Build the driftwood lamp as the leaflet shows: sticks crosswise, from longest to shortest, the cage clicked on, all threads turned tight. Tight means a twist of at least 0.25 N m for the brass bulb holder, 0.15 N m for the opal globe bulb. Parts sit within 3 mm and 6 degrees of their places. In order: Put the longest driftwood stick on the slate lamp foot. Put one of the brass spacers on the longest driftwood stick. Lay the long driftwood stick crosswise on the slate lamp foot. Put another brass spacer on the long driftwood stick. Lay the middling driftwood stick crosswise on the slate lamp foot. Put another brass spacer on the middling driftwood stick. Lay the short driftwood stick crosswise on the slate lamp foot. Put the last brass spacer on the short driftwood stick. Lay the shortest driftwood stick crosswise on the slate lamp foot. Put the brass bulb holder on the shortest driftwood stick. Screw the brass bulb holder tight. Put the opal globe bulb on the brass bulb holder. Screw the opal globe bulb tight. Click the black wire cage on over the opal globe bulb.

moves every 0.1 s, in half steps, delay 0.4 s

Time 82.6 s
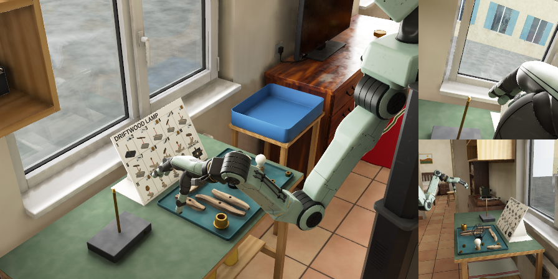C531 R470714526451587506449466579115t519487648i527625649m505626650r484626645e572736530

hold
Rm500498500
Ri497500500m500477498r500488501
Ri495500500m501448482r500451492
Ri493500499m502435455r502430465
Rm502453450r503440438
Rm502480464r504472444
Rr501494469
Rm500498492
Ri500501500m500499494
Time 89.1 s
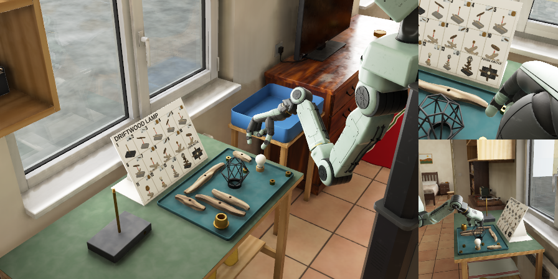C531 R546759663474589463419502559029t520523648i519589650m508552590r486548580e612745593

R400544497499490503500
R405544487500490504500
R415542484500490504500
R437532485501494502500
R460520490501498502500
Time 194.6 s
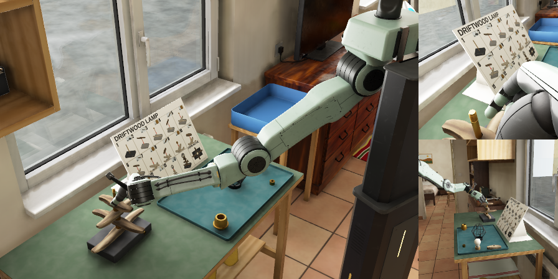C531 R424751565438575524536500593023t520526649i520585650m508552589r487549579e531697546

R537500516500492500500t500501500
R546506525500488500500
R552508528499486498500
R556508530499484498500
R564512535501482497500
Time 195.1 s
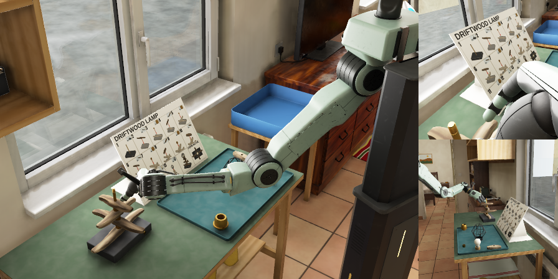C531 R430749567438575521531500595015t520532648i520579650m508552589r487549579e542711550

R572514538501480497500
R581514542501478497500
R587514545501474497500
R591514547501474497500
R594516548500474496500
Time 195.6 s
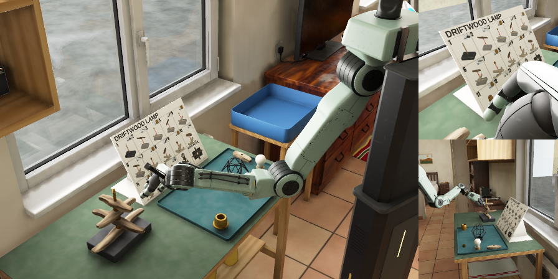C531 R447752576437577510515500599016t520532649i521581650m508553589r487549579e561728558

R594518548500472496500
R593518551501472497500
R595516550503474496500
R594516548502474495500
R590514546501474497500
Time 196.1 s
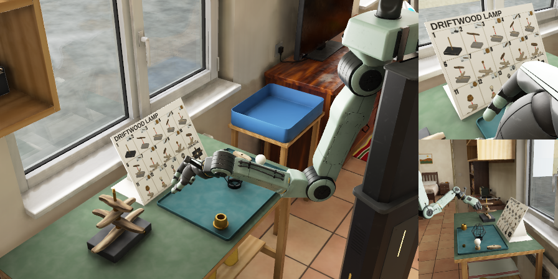C531 R469755587439579495492500600016t520532649i521581650m508553589r487549579e591740569

R584514542501476497500
R578514541503478496500
R563510534503482498500
R535506517502490499500
hold
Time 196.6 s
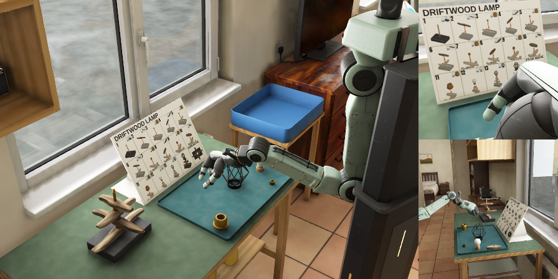C531 R495760600445581480466500594016t520532649i521581650m508553589r487549579e621742570

hold
hold
hold
R501500502
R502498508500496500500
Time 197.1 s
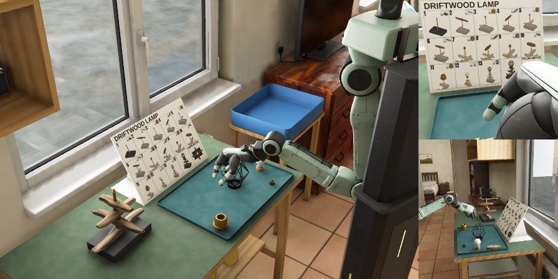C531 R508762606449582474454499589016t520532649i521581650m508553589r487549579e631740563

R503496517499488498500
R508494530501480497500
R514490541501472497500
R520488548501468497500
R524488551503466498500
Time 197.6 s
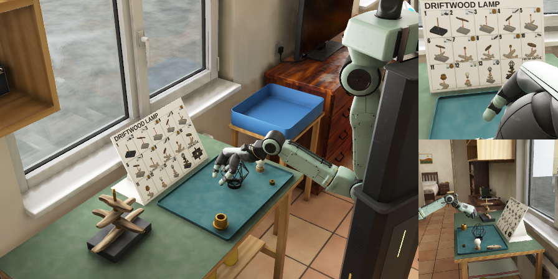C531 R509762607450582473452500587016t520532649i521581650m508553589r487549579e631740563

R531488556503464498500
R541490560503464496500
R557492564503466496500
R574494566504470495500
R587500561504478495500
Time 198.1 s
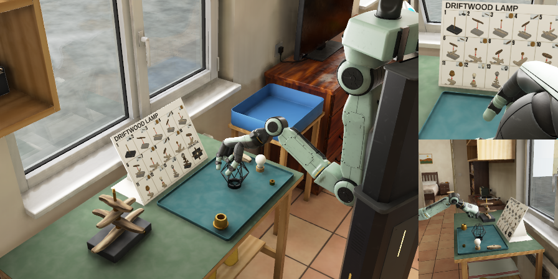C531 R514759619461584462429499570016t520532649i521581650m508553589r487549579e620742565

R592506554503486496500
R595514550503490496500
R594524548504492495500
R589536548503492494500
R583550550502490495500
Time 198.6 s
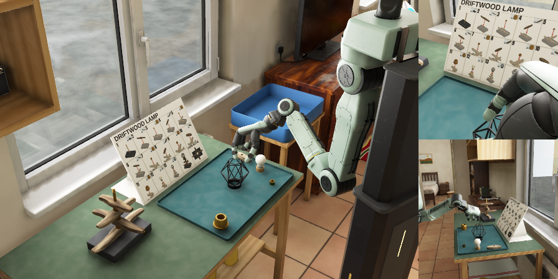C531 R534758636474586456413499549016t520532649i521581650m508553589r487549579e610742577

R572562547503488496500
R564566544503488496500
R549558534502490495500
R531540522503494496500
R516522512501496497500
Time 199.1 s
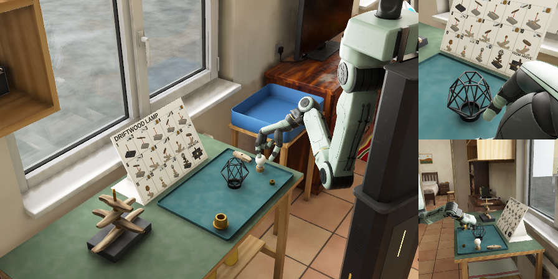C531 R558767650479587456409499541016t520532649i521581650m508553589r487549579e610742583

R505508504501498497500
R500502500
hold
hold
R499506494
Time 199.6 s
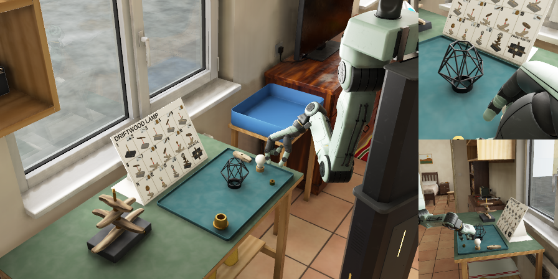C531 R568778657483588455406499535016t520532649i521581650m508553589r487549579e611741591

R497514486
R491526471
R485538458
R486546459
R491546473i500499500
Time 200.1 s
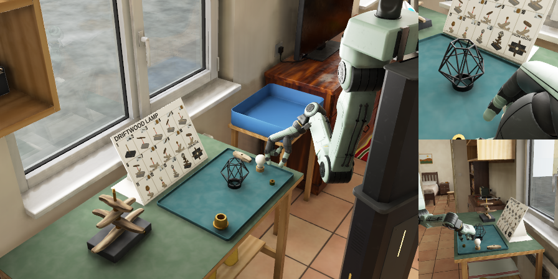C531 R568779657484588456406500534016t520532649i521581650m508553589r487549579e611741590

R497540486t500504500i500495500
R499532494t499505500i500494500
R499520498t500505500i501494500
Rt500504500i501494500
R500500500t500504500i501494500
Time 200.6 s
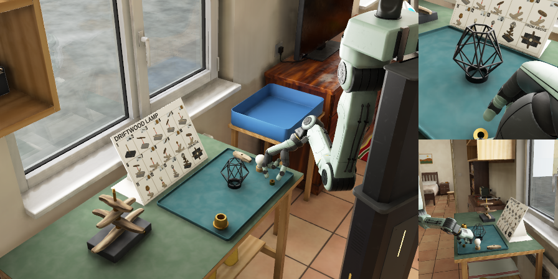C531 R565790647484588456406500534016t520532649i521580650m508553589r487549579e611742581

Rt500501499i500497499
Rt501507498i501493497m500500498r500500499
Rt501513496i502488495m500499496r500500496
Rt501516495i502486495
Rm500500496r500500496
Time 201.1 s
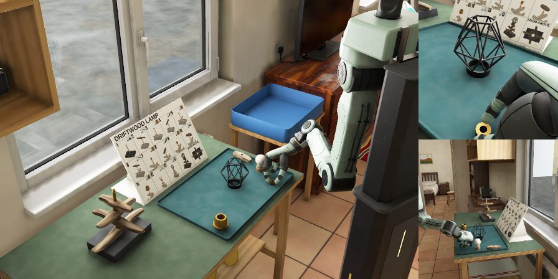C531 R565794647484588456406500534007t519537649i521573651m508553589r487549579e611742580

Rt502515496m500500496r500500497
R500492500m500500496r500500497
R500478500m500500496r500501497
R490456494500502500500
R474434487500504500500m500500496r500501497
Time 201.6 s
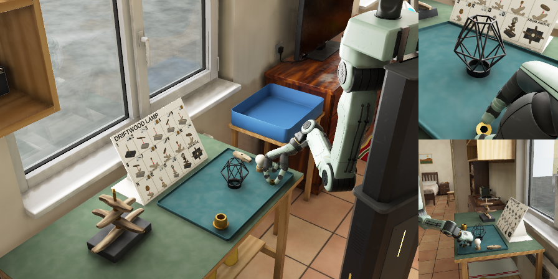C531 R565794647484588456406500534005t519538648i521572650m508552585r487549575e612742580

R457426476500506500500
R440428467500510500500m500501497r500501497
R431432463498512501500
R430436461498512501500
R426440459498512501500m500501499r500501499
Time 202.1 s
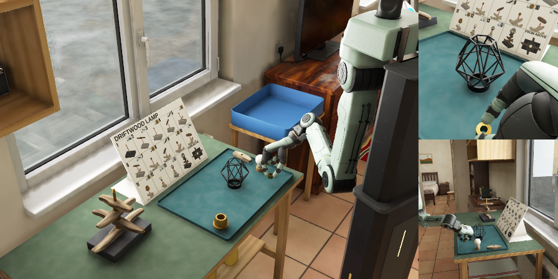C531 R561782645483589457407500537005t519538648i521572650m508552579r487550570e611742579

R423444456499512503500
R418450457499512503500
R417458455499512503500
R414464454499512503500
R414468454499512503500
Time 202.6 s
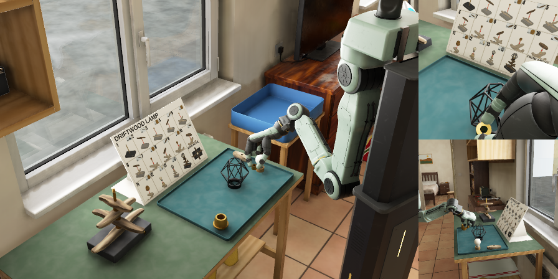C531 R542764634479589459411501546006t519538648i521572650m508554576r487551568e612742572

R412472453499512503500
R411476452499512503500
R409476453501512502500
R409478453501512502500
R411478452498512501500
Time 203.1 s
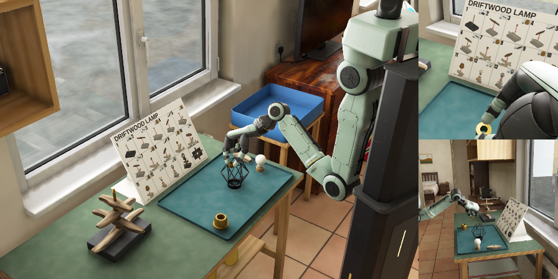C531 R518754621474589461417501556006t519538648i521572650m508554576r487552568e612742572

R411478452498512501500
R409478453501512502500
R409480453501512502500
R411478452501512502500
R411478452501512502500
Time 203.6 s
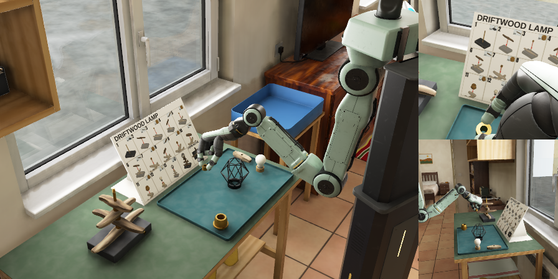C531 R496748609471588464423501564006t519538648i521572650m508554576r487552568e603742577

R411478452500512500500
R411478452498512501500
R411476452499512503500
R412476453501512502500
R412478453500512500500
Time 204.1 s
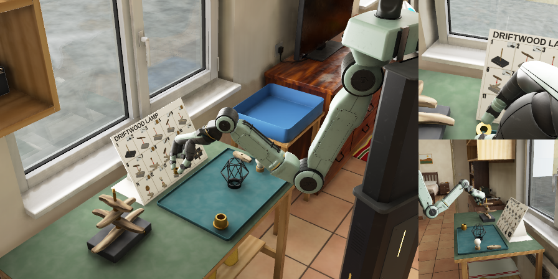C531 R471742595466589468431500573006t519538648i521572650m508554576r487552568e585739578

R411478452500512500500
R413478452501510502500
R418478457501510502500
R436482467501508502500t503515496i502487496
R458488478500506500500
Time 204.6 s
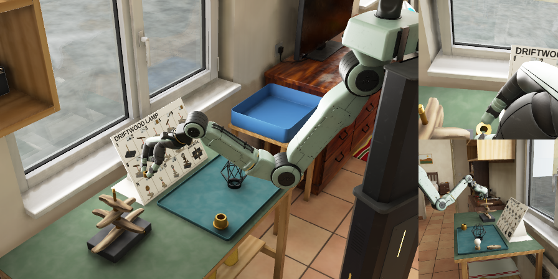C531 R443735581463588472441501581006t519538648i521572650m508554576r487552568e563730573

R478494489
hold
R501500502501500502500
hold
hold
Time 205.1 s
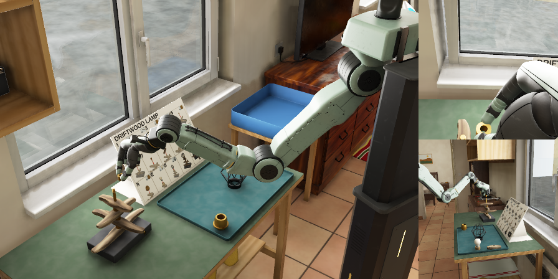C531 R426731571461588475447501585006t520538648i521572650m508554576r487552568e546718567

R496502497
R491504492
R484508488
R480510486
R482514485
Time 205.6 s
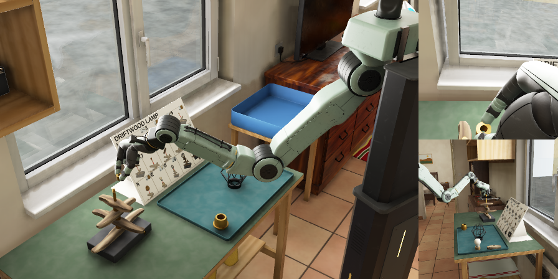C531 R425731571460588475447500585006t520538648i521572650m508554576r487552568e546718567

R486516487
R492514493
R496512497
R500512500
R503510501
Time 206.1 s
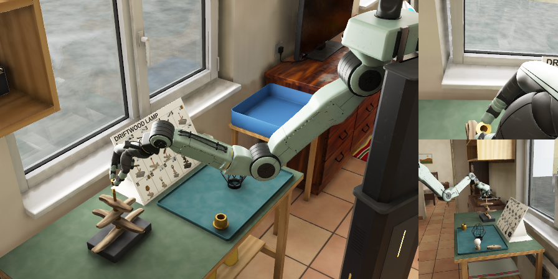C531 R421733568460588475447500585006t520538648i521572650m508554576r487552568e543716565

R501510502
R500510500
R500508500
hold
hold
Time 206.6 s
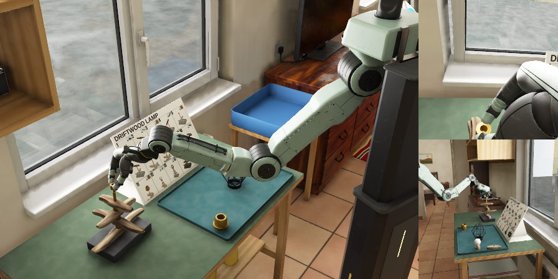C531 R420737566460588475447500585006t520538648i521572650m508554576r487552568e544716565

hold
R501506502
R501512502
R500518500
R500522500
R501532502
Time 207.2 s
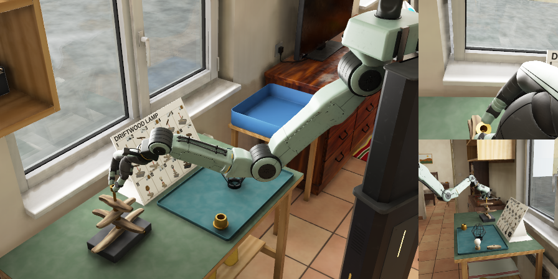C531 R420739566460588475447500585006t520538648i521572650m508554576r487552568e544716565

R501540502t501511497i502489497
R500536500t500504499i500496499
R500522500t500499500i500501500
R501510502
Ri500501500
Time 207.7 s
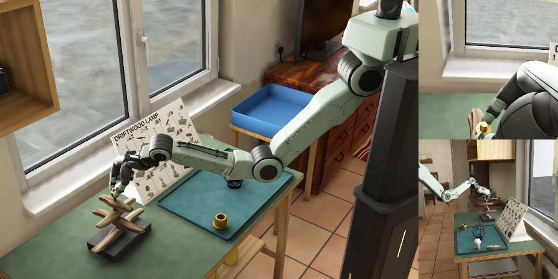C531 R420744566460588475447500585006t520538648i521572650m508554576r487552568e545717565

Rt500499500i500501500
Rt500498500i499503500
Rt500493500i499507500m500499503r500499503
Rt500492500i499509500m500499504r500499506
Rt499495500m500499509r500499506
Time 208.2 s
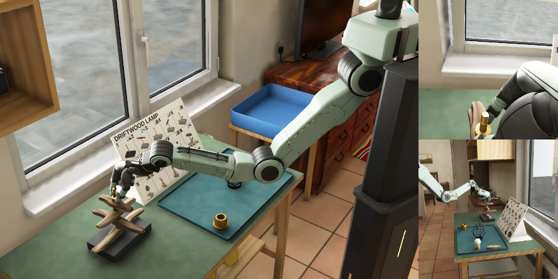C531 R420750567460588475447500585009t520536649i521574650m508554576r487552568e546718565

Rt500498500m500500506r500499507
R502498499r500499506
R503488501m499500503r500498505
R504474503
R507456505m500500503
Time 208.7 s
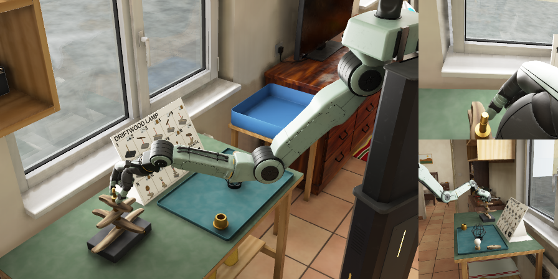C531 R420750567460588475447500585020t520529649i520583650m508553583r487550573e546718565

R511442508m500500503
R510450506
R506466503m500500502
R504484503
hold
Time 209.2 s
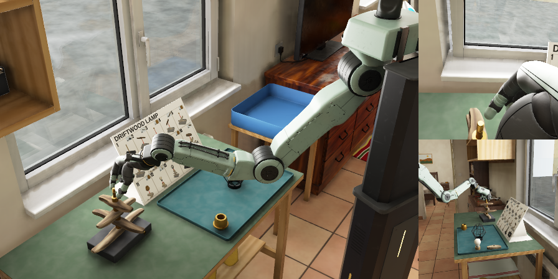C531 R421745567460588475447500585021t520528649i520584650m508553587r487548579e546718565

hold
hold
Rt500496501i500506501m499500505
Rt499483502i502516502m498506526
Rt500469501i506530501m498533551
Rt500465498i506532498m500560552
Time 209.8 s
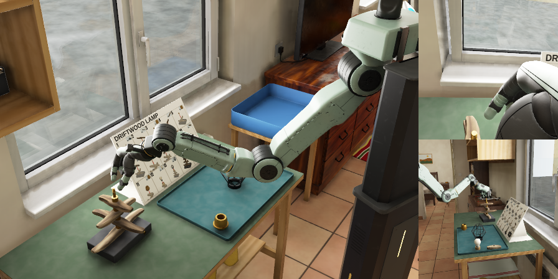C531 R423737568460588475447500585021t520528649i520584650m508552589r487548579e546718566

Rt500474497i507523497m502560532
Rt500487497i506512497m501541510
Ri504504499m501520501
hold
hold
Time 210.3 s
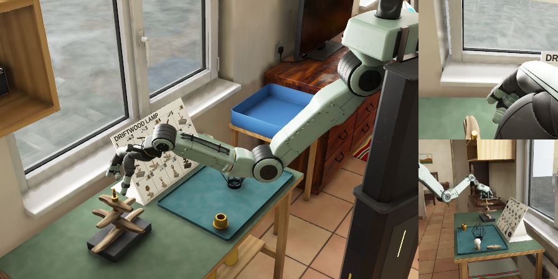C531 R423737568460588475447500585078t519500650i525613652m507581640r487548579e545717566

hold
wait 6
R510502510500504500500t500508502i500494501m500497500
R524504523501508497500t500512502i500491501m500494500
R545508543503514496500t500514501i500489500m500491499
R563512559503518496500t500511500i500490500m500490500
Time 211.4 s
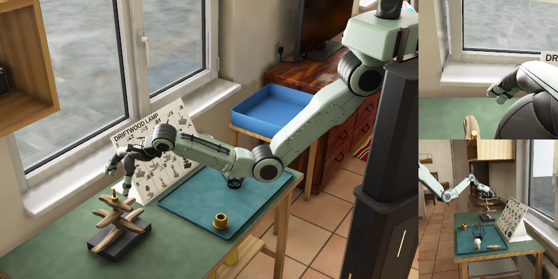C531 R423737568460588475447500585115t519487647i531625649m508625650r487548579e545718566

R572516567502520495500t500509500i500490500m500489500
R576516574503522494500t500509500i500489500m500489500
R578516573503524494500t500510500i500489500m500489500
R578516573502524492500t500510500i500489500m500489500
R576516574502524492500t500509500i500489500m500489500
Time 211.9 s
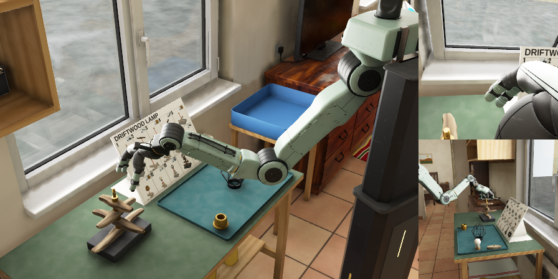C531 R430738575460589479454500589096t520500649i531614650m508617650r487548579e551722568

R576516574501524493500t500509500i500495500m500489500
R576516574501522493500t500507500i500495500m500495500
R577516576502522492500t500502500i500496500m500495500
R577516576502524492500t500502500m500497500
R576516574501524493500t500502499
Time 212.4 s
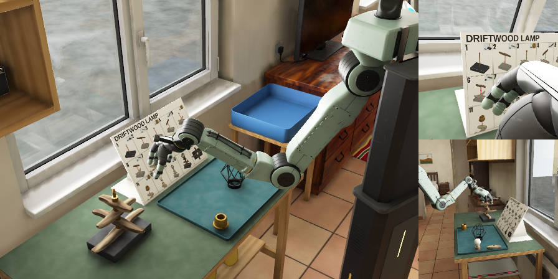C531 R453743598461592491476500597062t520516649i531595650m508598650r487548579e563730573

R576516574501524493500t500501500
R577516576501524493500t500501500
R577516576501524493500
R576516574500524491500
R575516572500522491500
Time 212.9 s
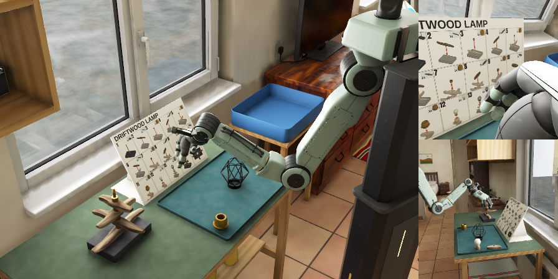C531 R474747619466594499498500600048t520522649i531589650m508590650r487548579e574735577

R576516574501524493500
R576520574501524493500
R576522574499524494500
R573526573498524492500
R573530573498524492500
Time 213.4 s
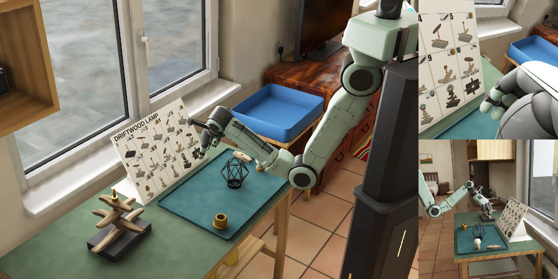C531 R496752640472596505520501598047t520523649i531589650m508590650r487548579e582737582

R572536572499524494500
R571540570499524494500
R569544569499524494500
R568546567499522494500
R563550563499522494500
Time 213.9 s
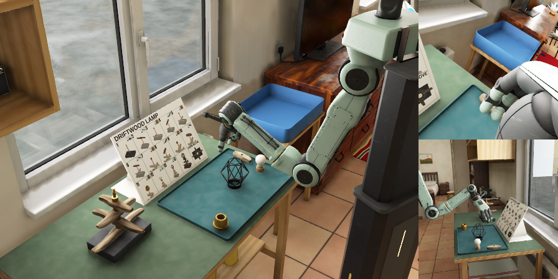C531 R517758661480598508542501591047t520523649i531589650m508590650r487548579e587738586

R557548557499520494500
R541534544500516496500
R525522527499510498500
R511510512
hold
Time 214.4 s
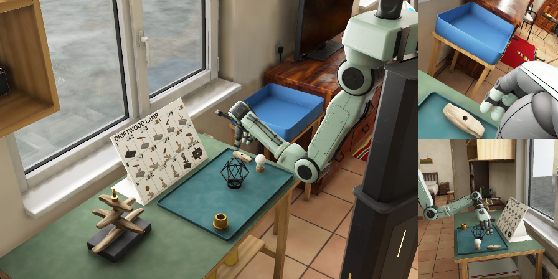C531 R536771680487599509560501580047t520523649i531589650m508590650r487548579e590738592

hold
hold
R493508504t500502500i500498500m500498500
R485520511500502500500t500503500m500499500
R474532519t500509498i500496499m500496499r500500498
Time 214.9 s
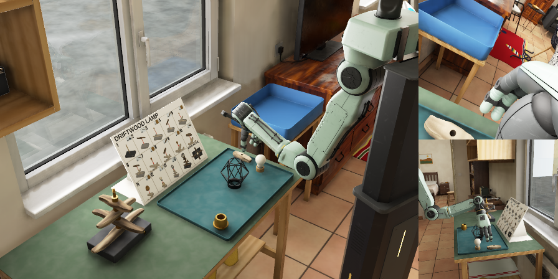C531 R543777687489599509567501575047t520523649i531589650m508590650r487548579e590737595

R465540524t500502500i500499500m500499500r500500501
R471542518t500498500r500500501
R484538512502502499500
R494532506i500501500
R498524501
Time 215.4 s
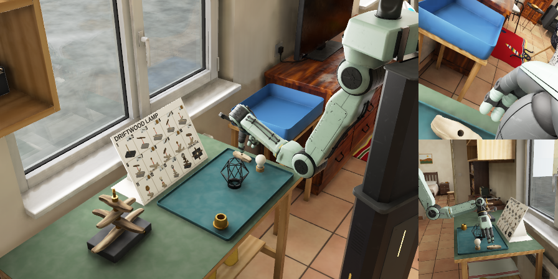C531 R541780688489599509567500574044t520525649i531587650m508588650r487548579e588736597

R497514495
R492504491
R489500488
R488500486
R488500486
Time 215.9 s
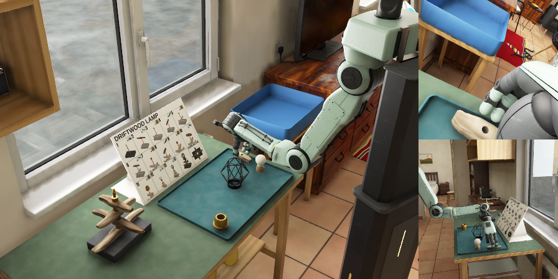C531 R535790692490599510568499573043t520525649i531587650m508587650r487548580e584734600

R491500489
R500502500
R508506509t500502500i500498500m500498500
R508508509t500505500i500495500m500495500
R504506503i500495500
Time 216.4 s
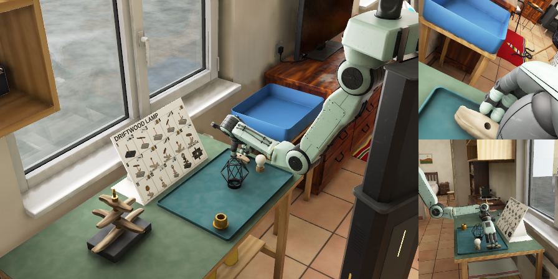C531 R532791689490599510568499573043t520525649i531587650m508587650r487548580e583734599

R500502500t500504500i500495500m500495500
Rt500504500i500495500m500495500
R500500500i500495500m500495500
Rt500504500i500495500m500495500
Rt500502500i500499500m500499500
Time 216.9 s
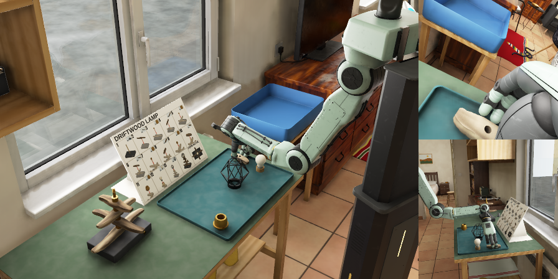C531 R533793690490599510568500573036t520529649i531583650m508583650r487548580e583734599

Rt500508498i499497499m500497499r500500498
Rt501514496i499495498m500495497r500500496
Rt501516496i499493498m500493497
R500498500t501516496i499491498m500492497r500500496
R500486500r500500497
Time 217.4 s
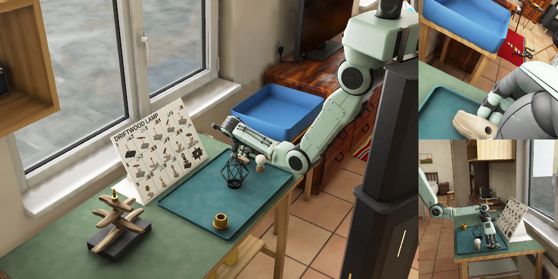C531 R533793690490599510568500573029t520531649i531579650m508578650r487548580e583734599

R496470497500498500500r500500497
R478454485500490500500t501511497i499493498m499495498r500501497
R458444471500482500500r500501497
R439450456500476500500t501512497m499494498r500501497
R423462449498470501500t502515497i499493498r500501497
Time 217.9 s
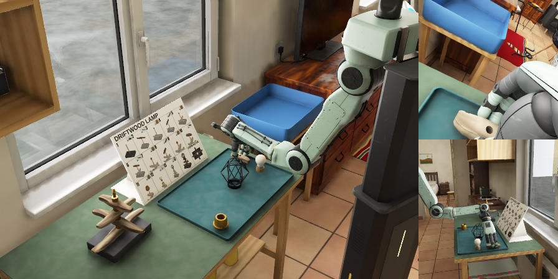C531 R533791690490599510568500573025t520533648i530578650m508578649r487548574e583734599

R417468446497468499500t502517496i499492498m500493498r500501497
R417466446500468500500i499491498r500501498
R418466445500468500500t501515496i499492498r500502499
R418468445498466501500t502517495i499491497m500492497
R418468445498466501500t501514497i499492498m500493498r500501499
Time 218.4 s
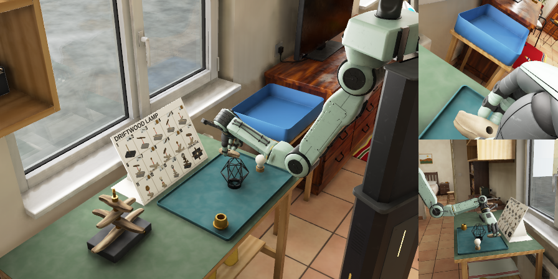C531 R518778679488599507551500586025t520533648i530578650m508577649r487550569e582735595

R418466445498468501500t502516496i499491497m499492497
R418466445499468503500t501514497i499492498m499493498
R420468444499468503500t502516496i499491498m499493497
R421468441498468501500t502517496m500492497
R422466438500466500500t502517495i499491497
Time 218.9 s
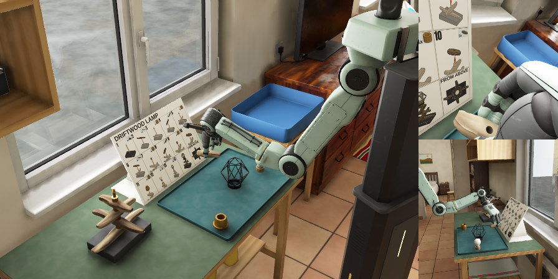C531 R495769663487599503521499598025t520533648i530578650m509577650r487552567e575733592

R425466437500466500500t501515496i499492497m500493497
R429466435498468501500t501513497i500493498m499494498
R431466431499468503500t501515496i499492498
R434466427498466501500t501514497i499493499
R437466425498466501500t502515496i499492498m500493497
